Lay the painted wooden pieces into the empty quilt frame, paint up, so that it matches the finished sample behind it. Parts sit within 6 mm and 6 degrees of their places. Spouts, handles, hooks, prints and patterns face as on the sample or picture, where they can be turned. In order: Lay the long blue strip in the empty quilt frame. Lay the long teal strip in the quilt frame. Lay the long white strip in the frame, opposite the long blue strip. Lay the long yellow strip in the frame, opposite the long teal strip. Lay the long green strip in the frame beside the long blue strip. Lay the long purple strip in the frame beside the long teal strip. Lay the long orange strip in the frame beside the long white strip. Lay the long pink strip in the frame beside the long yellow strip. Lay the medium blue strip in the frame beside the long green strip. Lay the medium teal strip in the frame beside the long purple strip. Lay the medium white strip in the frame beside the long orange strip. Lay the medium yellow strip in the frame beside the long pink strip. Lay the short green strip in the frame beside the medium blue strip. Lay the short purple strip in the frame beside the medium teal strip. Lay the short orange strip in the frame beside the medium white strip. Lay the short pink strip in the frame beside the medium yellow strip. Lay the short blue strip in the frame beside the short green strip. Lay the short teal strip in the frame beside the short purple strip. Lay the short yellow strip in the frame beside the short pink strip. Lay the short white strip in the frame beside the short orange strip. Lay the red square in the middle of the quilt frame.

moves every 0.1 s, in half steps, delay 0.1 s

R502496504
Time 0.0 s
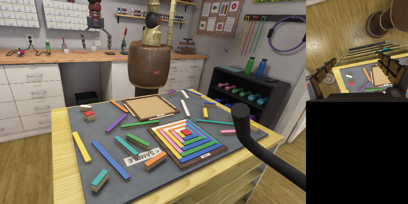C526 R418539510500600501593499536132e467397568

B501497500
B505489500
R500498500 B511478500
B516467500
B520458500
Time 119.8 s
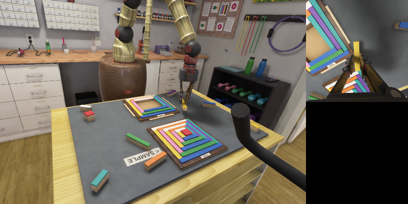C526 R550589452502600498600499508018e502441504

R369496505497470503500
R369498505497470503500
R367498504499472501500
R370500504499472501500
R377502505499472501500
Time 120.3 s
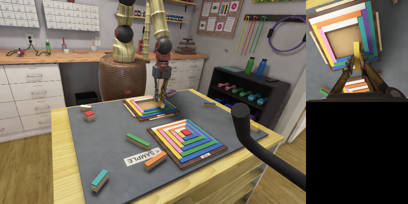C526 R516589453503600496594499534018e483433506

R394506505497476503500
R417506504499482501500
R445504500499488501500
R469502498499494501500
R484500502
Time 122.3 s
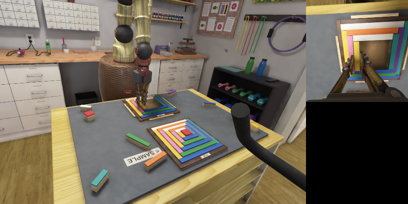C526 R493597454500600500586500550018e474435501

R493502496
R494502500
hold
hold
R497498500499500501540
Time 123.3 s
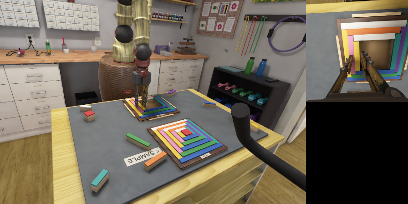C526 R493598453500600500586500550032e473436499

R497492500
R498490493500498500500
R499486480500496500500
R499482463500494500500
R500482439500488500500
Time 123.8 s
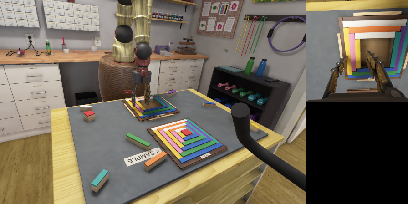C526 R493596451500600500585500552065e473435499

R502486416500484500500
R504492397500480500500
R505496384500478500500
R503498377499478499500
R502496378497478500500
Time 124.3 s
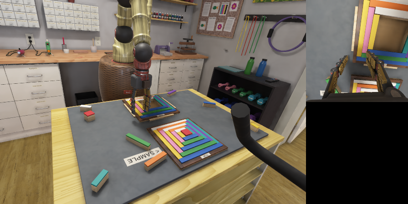C526 R494594425500600501575499566065e473441488

R503496380497478500500
R505496381497476500500
R505496384497478500500
R504496388497480500500
R503496407497482500500
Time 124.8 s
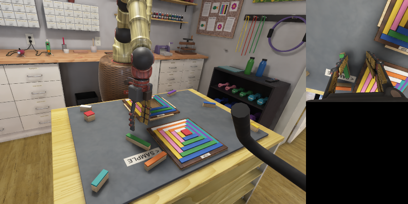C526 R496595393500600501561499580065e474455472

R502498428497486500500
R501496455497490500500
R501496476
R501494493499498499500
hold
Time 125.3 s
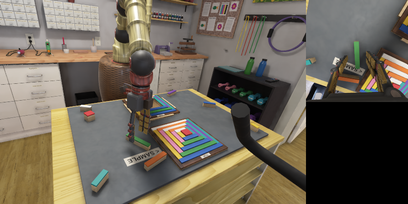C526 R497595378500600501552499585065e474465463

hold
R497498503
hold
hold
R499510501500500500460
R499522501500500500460
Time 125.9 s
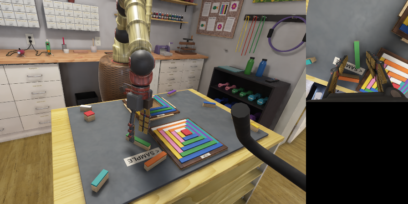C526 R497595378500600501552499585065e474465463

R500522503500500500460
R500510503
R499500501
hold
R499496501499500499460
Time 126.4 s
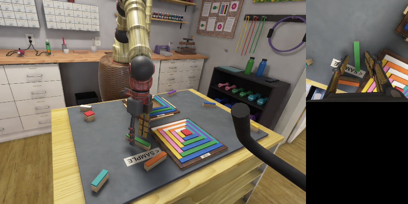C526 R497599378500600501552499585055e475468462

R499496501499500499462
hold
hold
hold
hold
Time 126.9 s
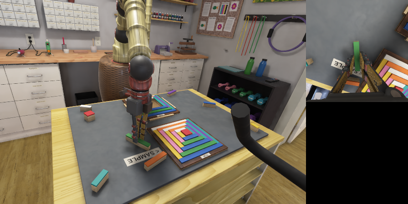C526 R497599378501600500552499585018e474467462

R500488503
R500476508500498500494
R504458523499492501500
R507448542500484503500
R513450565501474501500
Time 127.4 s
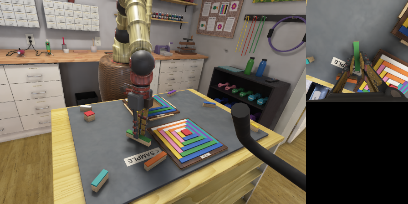C526 R497594381500600500549500587018e474464464

R518468586501466501500
R523484604501458501500
R525492617503452503500
R526496621503448503500
R526496624503448503500
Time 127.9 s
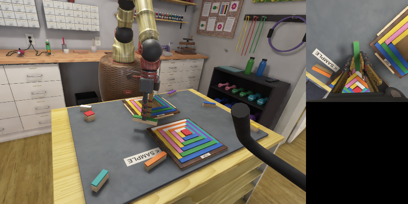C526 R503588406498600500515501599018e477448478

R526496624503450503500
R525496622503450503500
R523500618501450501500
R522502611501454501500
R518506594501462501500
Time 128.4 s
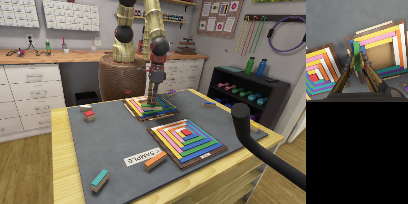C526 R510588438496600499469500595018e481437496

R514506573501468501500
R509504546500480500500
R504500525500488500500
R500500511
hold
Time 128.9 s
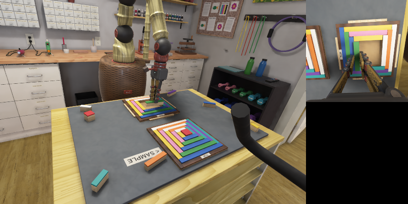C526 R513590452496600497449500586018e483434504

hold
hold
R494498500507500490500
R493502499512500481500
R491508497509502484500
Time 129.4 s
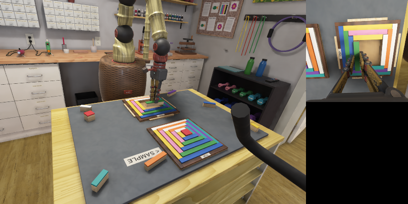C526 R513590452500600501449499586018e482434504

R494510497
R496506499
R494502500
R496502502496500504500
R499504501495500509500
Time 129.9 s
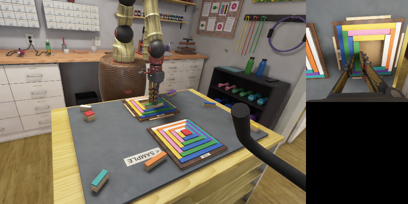C526 R512593451504600503450499587018e480435500

R503512503496500507500
R503518503
R500516500
R501508496
R500502497
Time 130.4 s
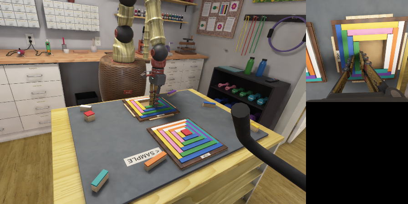C526 R513597451500600501450499587018e484438499

R499502501
hold
hold
R497496500500500500540
R497496500500500500540
R497496500500500500540
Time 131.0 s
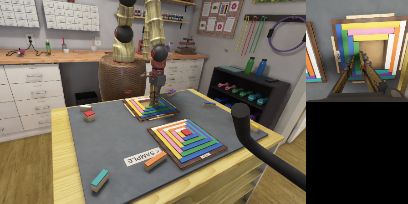C526 R513597451500600501450499586018e484438498

R499496501500500500540
R497496503500500500540
R497494503500500500540
R497492503499500499536
R500490508499498499500
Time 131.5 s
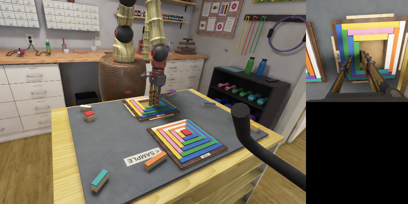C526 R513597451500600501450499586037e484438499

R508484524500496500500
R518478542500494500500
R533480570500488500500
R544488593500484500500
R552494612500482500500
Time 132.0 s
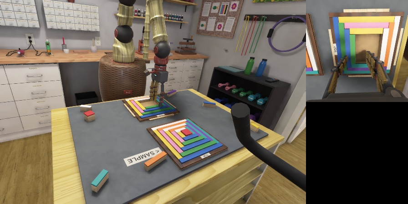C526 R517593460500600501445499584065e485434505

R555496620500480500500
R558498623501480499500
R559498624501480499500
R558498623501480499500
R556500619501480499500
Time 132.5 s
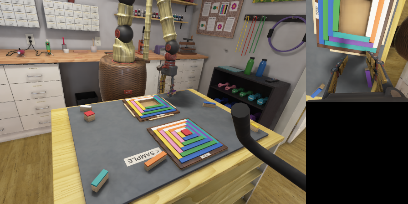C526 R532593490499600499432500573065e493431522

R546502603504484498500
R537504584504486498500
R524502556
R514500532501494499500
R505498513
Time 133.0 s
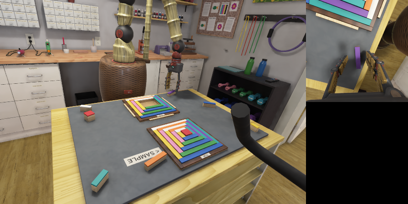C526 R544594514499600499422500563065e500431534

hold
hold
R497510503501500499460
R497522503501500499460
R497520503500500500460
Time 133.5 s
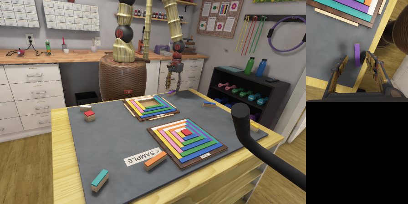C526 R545595516500600500422500562065e501432534

R499510501
R497502503500500500460
R496498502500500500462
hold
hold
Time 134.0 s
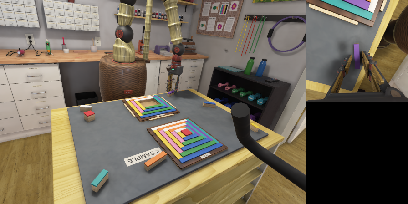C526 R545598516500600500422500562034e503434533

hold
hold
R497490500
R496478499500504500494
R491462492500512500500
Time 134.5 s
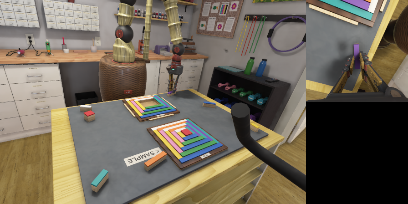C526 R545598516499600500422500562018e503434533

R485454483500522500500
R478460471500536500500
R472472460500548500500
R469486451500558500500
R464492447499564501500
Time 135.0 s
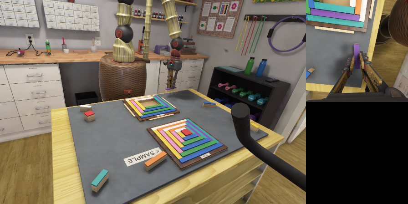C526 R541589510500600500440500580018e495428532

R463496446499566501500
R463498446499566501500
R464498447499566501500
R464496447499566501500
R463496446499566501500
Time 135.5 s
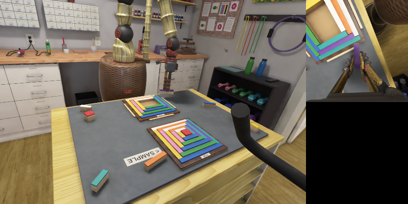C526 R532589496499600501495499600018e490428526

R463498446499566501500
R463498446499566501500
R463496446499566501500
R463496449499566501500
R463496452499562501500
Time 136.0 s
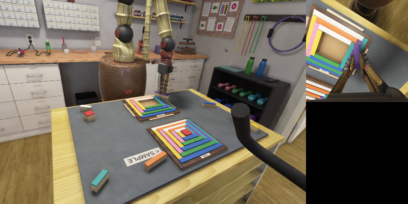C526 R523589481499600501554499584018e486429518

R470498458500554500500
R476496467500542500500
R484496476499528501500
R490496488499516501500
hold
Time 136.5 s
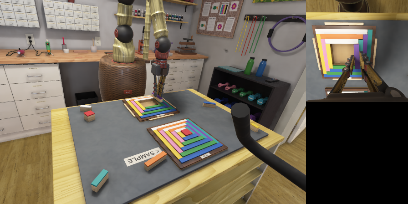C526 R516589471499600502585500553018e483429513

R496498502500502500500
hold
hold
R497506500
R499514499499500501500
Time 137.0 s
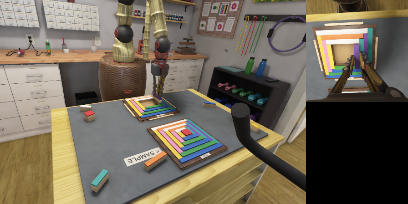C526 R516589470499600502586500551018e483430512

R498512496
R500502494
R500502497499500499500
R499508501497500497500
R496516504
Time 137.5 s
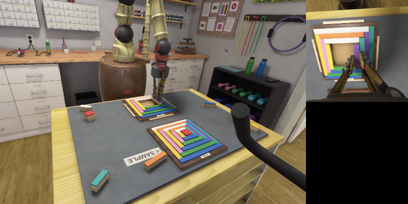C526 R516592469498600501586501550018e485432510

R496520504
R500516506
R503510506
hold
R499500501
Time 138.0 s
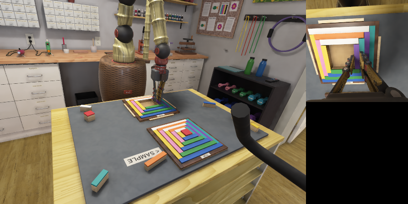C526 R517597470499600500586501550018e487434509

hold
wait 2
R497498503500500500540
R499496501500500500540
R499496501500500500540
R499496501500500500540
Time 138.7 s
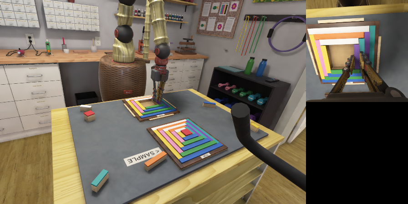C526 R517597470499600500586501550019e487434509

R496496502500500500540
R496498502501500499534
hold
hold
hold
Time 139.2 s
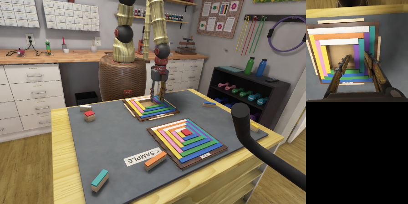C526 R517597470499600501586501551058e487434508

hold
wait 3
R499494501
R497492500
R497490497
R497486486500506500500
